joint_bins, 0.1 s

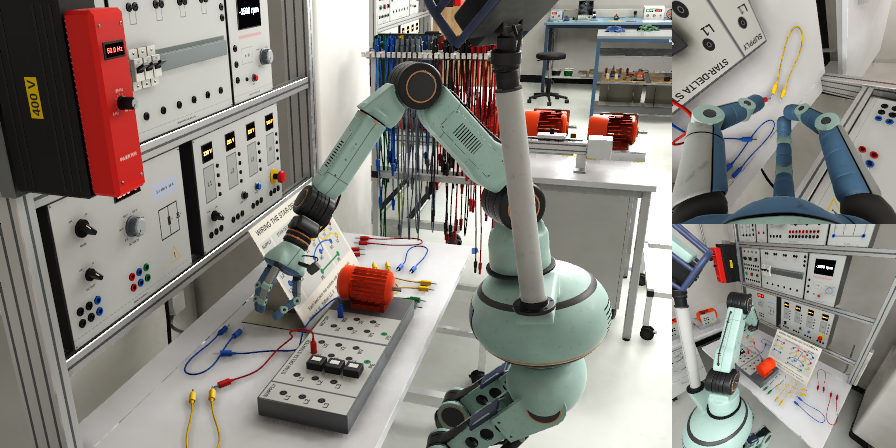R joints -32 25 109 86 20 -81, 435 413 188, 25 64 -72, 77 32 55, 19, tips 0 -34 147, 7 4 147, -9 5 147. Torso joints 219. Base. Camera -183 1585 881, 33 -87 -36, -94 -34 -3

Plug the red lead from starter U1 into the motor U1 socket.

131 136 114 105 140 122 33 128 128 128 128 128 128 128 128 128 128 128 128 128
